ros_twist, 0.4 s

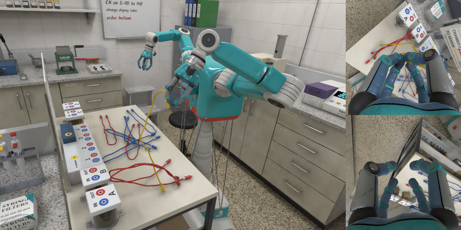R 331 -434 245, 29 0 -96, 0 100 0, 34, tips 0 -24 124, 24 0 123, 0 24 123, -24 0 123. L 361 514 375, 54 17 -82, 75 34 56, 4, tips 0 12 119, 3 0 121, 0 -6 122, -16 0 121. Base. Camera 528 1143 649, -24 -87 -44, -97 24 4

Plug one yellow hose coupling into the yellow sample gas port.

right_twist: {linear: {x: -0.001, y: 0.000, z: 0.000}, angular: {x: 0.00, y: 0.00, z: 0.00}}
right_gripper: {position: 0.034}
right_thumb: {thumb_x: 0.000, thumb_y: 0.000, thumb_z: 0.000}
right_index: {index_x: 0.000, index_y: 0.000, index_z: 0.000}
right_middle: {middle_x: 0.000, middle_y: 0.000, middle_z: 0.000}
right_ring: {ring_x: 0.000, ring_y: 0.000, ring_z: 0.000}
left_twist: {linear: {x: -0.061, y: -0.040, z: 0.197}, angular: {x: -0.64, y: -0.26, z: 0.41}}
left_gripper: {position: 0.000}
left_thumb: {thumb_x: 0.000, thumb_y: -0.005, thumb_z: -0.005}
left_index: {index_x: -0.002, index_y: 0.000, index_z: -0.007}
left_middle: {middle_x: 0.000, middle_y: 0.005, middle_z: -0.007}
left_ring: {ring_x: 0.005, ring_y: 0.000, ring_z: -0.005}
cmd_vel: {linear: {x: 0.000, y: 0.000}, angular: {z: 0.000}}
